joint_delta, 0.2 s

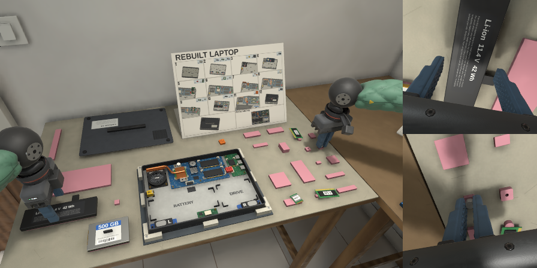R joints 105 52 -113 100 -83 77 45, 801 -325 23, 0 0 -100, 0 100 0, 10. L joints 100 70 -102 101 93 -86 -60, 743 520 55, 0 0 -100, 100 -1 0, 69. Torso joints 515. Camera 286 254 635, 72 -20 -66, -26 -97 1

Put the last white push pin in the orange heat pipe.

R501500501499501502500497
